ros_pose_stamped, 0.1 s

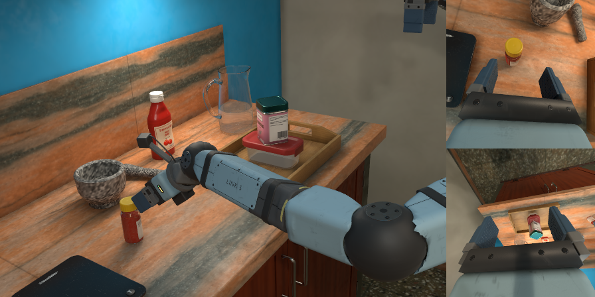R 432 13 418, 0 0 -100, 0 100 0, 94. L 810 528 130, 79 1 -62, 2 -100 0, 78. Camera 127 1176 647, 55 -73 -41, -81 -58 -6
right_pose: {position: {x: 0.4323, y: 0.0126, z: 0.4177}, orientation: {x: 0.000, y: 1.000, z: 0.000, w: 0.000}}
right_gripper: {position: 0.0940}
left_pose: {position: {x: 0.8095, y: 0.5275, z: 0.1300}, orientation: {x: -0.900, y: -0.011, z: -0.436, w: 0.003}}
left_gripper: {position: 0.0780}

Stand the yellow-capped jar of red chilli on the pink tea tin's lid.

right_pose: {position: {x: 0.4324, y: 0.0124, z: 0.4177}, orientation: {x: 0.000, y: 1.000, z: 0.000, w: 0.000}}
left_pose: {position: {x: 0.8122, y: 0.5411, z: 0.1294}, orientation: {x: -0.899, y: -0.024, z: -0.437, w: 0.010}}
